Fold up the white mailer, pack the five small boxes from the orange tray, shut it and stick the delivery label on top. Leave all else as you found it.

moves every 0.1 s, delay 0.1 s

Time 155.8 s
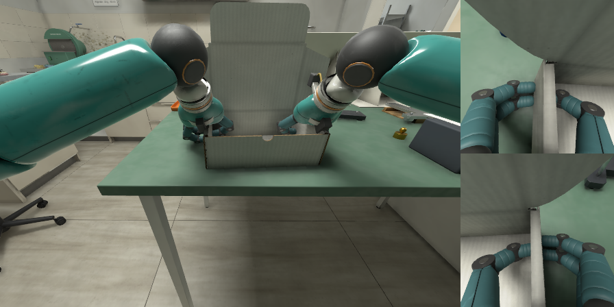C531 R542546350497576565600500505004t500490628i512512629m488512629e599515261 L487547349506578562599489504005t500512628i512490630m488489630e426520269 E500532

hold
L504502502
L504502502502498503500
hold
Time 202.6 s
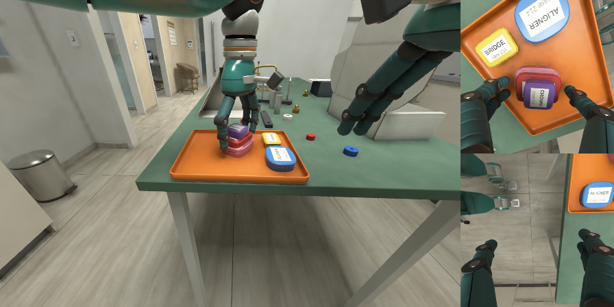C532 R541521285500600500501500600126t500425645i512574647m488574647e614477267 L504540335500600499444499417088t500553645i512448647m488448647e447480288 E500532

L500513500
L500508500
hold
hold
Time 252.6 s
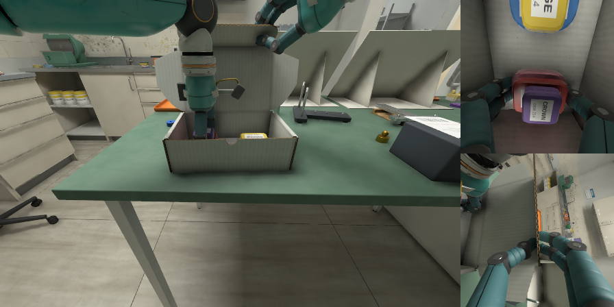C532 R515492353440540569498413549000t500493644i512508646m488507646e609489268 L486545332500600500503500400072t500547645i512457646m488458646e427485286 E500532

Rt500516491i500483491
L499506500
hold
Rt500513494i500487494m500488495 L499505499
R500500500t500504498i500495498m500496498
R500500499t500499500i500501500m500501500
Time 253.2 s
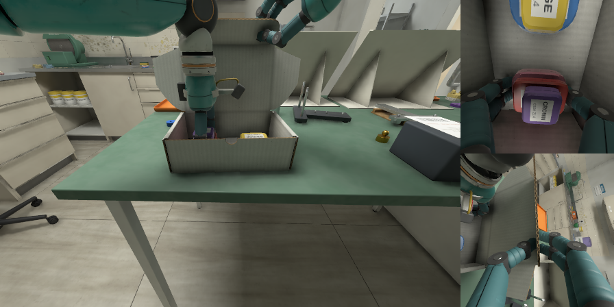C532 R515491351440545567497416554000t500493644i512508646m488507646e610484269 L486545332500600501503501400072t500547645i512457646m488458646e427485286 E500532

R500499498t500498500i500502500m500502500
R500499498t500497500i500503500m500503500
R500498497t500496500i500504500m500504500
R500497495t500488500i500511500m500511500
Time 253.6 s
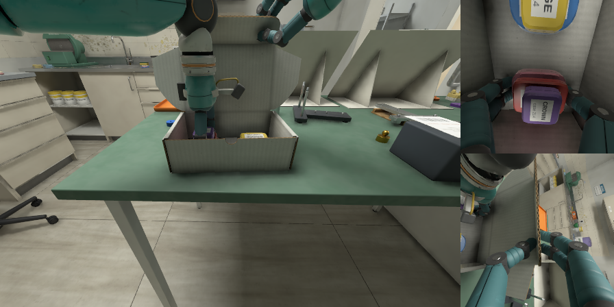C532 R515491350440545567497416554002t500491645i512511646m488510646e610484269 L486545332500600501503501400072t500547645i512457646m488458646e427485286 E500532

R500493488i500511500m500509500
R500488480i500507500m500507500
R501485475
R504485476498500500500
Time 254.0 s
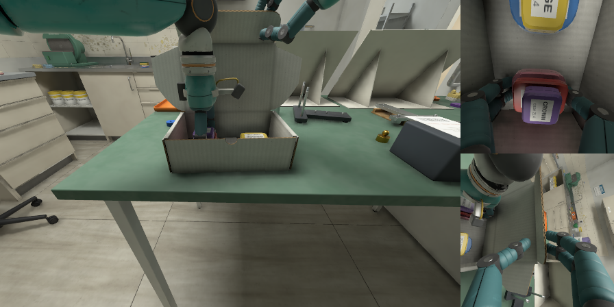C532 R516488345440545567498416554023t500480645i512521646m488519646e612482267 L486545332500600500503500400072t500547645i512457646m488458646e427485286 E500532

R511488485490501502500
R519491495482502503500 L499506500
R528494503475503504500
R535495507469504505500
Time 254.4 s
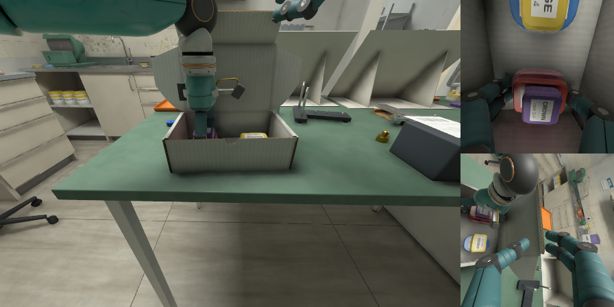C532 R521482338440552561501424565024t500479645i512521646m488520646e617476265 L486545332500600501503501400072t500547645i512457646m488458646e427485286 E500532

R538495510467504505500
R537495510467504505500
R533498511467504506500
R529502515470503505500t500494500i500505500m500505500
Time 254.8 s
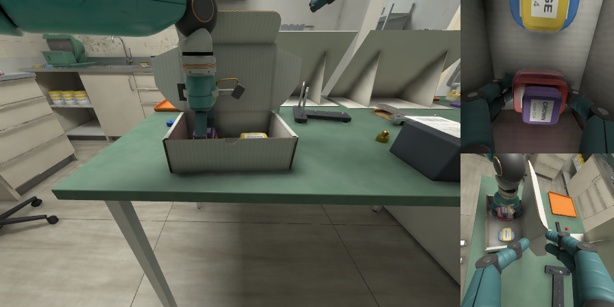C532 R536480340438571534509463593024t500479645i512521646m488520646e616470266 L486545332500600500503500400072t500547645i512457646m488458646e427485286 E500532

R522511526480502503500t500492500i500507500m500508500
R514519536491501501500 L499505499
R507523539
R502520534
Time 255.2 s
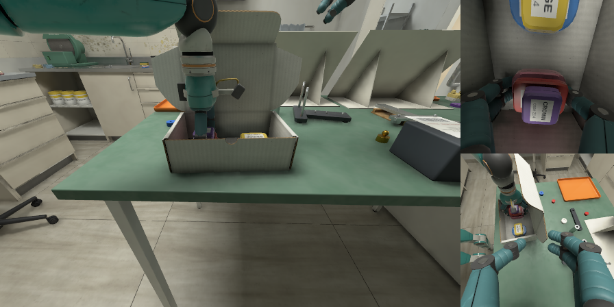C532 R546484349434575512513495599037t500472645i512526646m488526646e605468275 L486545332500600501503501400072t500547645i512457646m488458646e427485286 E500532

R501512521
R501505508
hold
hold
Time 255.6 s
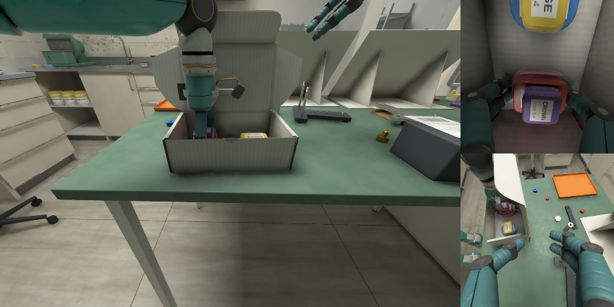C532 R546490358435575512512495599040t500471645i512528646m488528646e597468280 L486545332500600500503500400072t500547645i512457646m488458646e427485286 E500532

R500501501500501500500
hold
L499506499t500494500i500504500m500504500
Lt500500501i500500501m500500501
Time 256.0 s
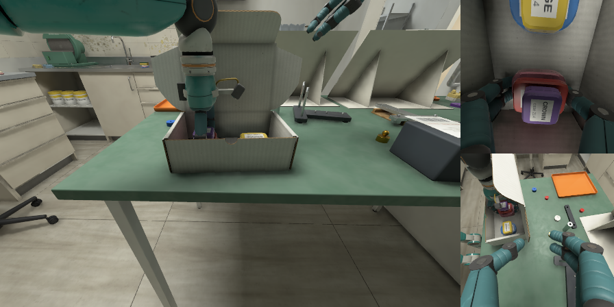C532 R546490358435575513513495599040t500471645i512528646m488528646e597468280 L486545332500600501503501400073t500547645i512457646m488458646e427485286 E500532

Lt500502500i500499500m500499500
Lt500503500i500497500m500497500
Lt500503500i500496500m500496500
L499505500t500503500i500495500m500495500
Li500495500m500495500
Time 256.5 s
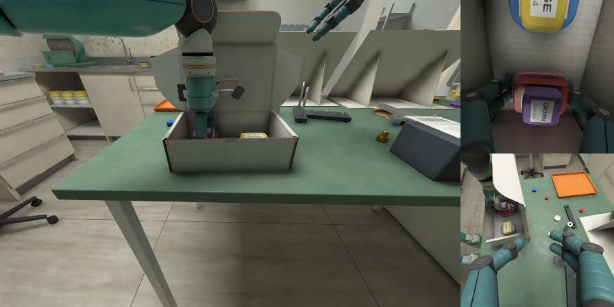C532 R546490358435575513513495599040t500471645i512528646m488528646e597468280 L486545332500600501503501400076t500550645i512456646m488457646e426486286 E500532

Li500494500m500494500
Lt500502500i500494501m500494501
Li500494501m500494501
Li500494501
hold
Lt500499500i500495500m500496500
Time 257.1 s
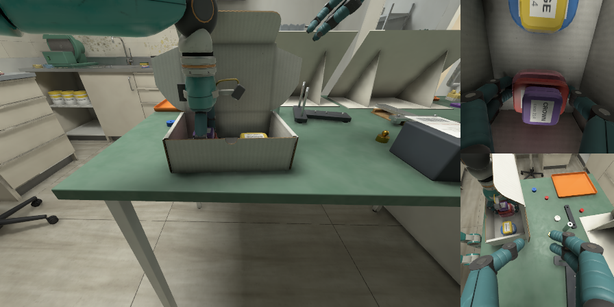C532 R546490358435575513513495599040t500471645i512528646m488528646e597468280 L487545332500600501503501400083t500553645i512452646m488452646e426485286 E500532

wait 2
L499492501t500499500
L499482500t500498500i500497500m500498500
L500475500501500500500i500501500
L500474498503500500500i500502500m500501500
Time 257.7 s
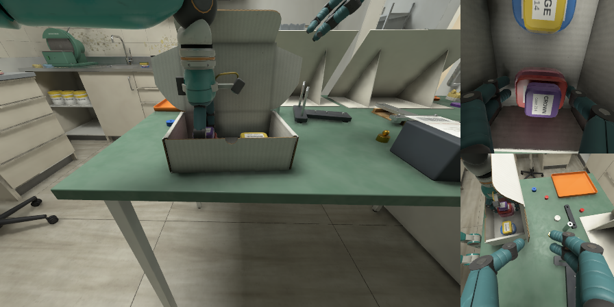C532 R546490358435575513513495599040t500471645i512528646m488528646e598468280 L486541331500600501503501400086t500552645i512448646m488449646e426483286 E500532

L500472494509500500500i500503500m500502500
L499470490514500501500t500496500i500504500m500505500
L493469489514500501500t500489500i500512500m500512500
L484470490512500500500i500512500m500512500
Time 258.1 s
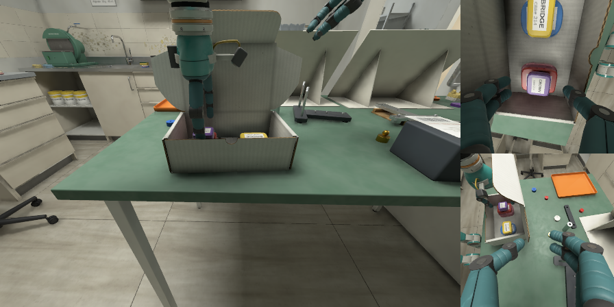C532 R546490358435575513513495599040t500471645i512528646m488528646e597468280 L486531330500599511503511401083t500551645i512450646m488450646e421478286 E500532

L470472491t500492500i500512500m500512500
L459474493t500495500i500512500m500512500e463483486
L454474494t500490500i500511500m500511500e462482483
L454473494500500500500t500490500i500505500m500505500e463483481
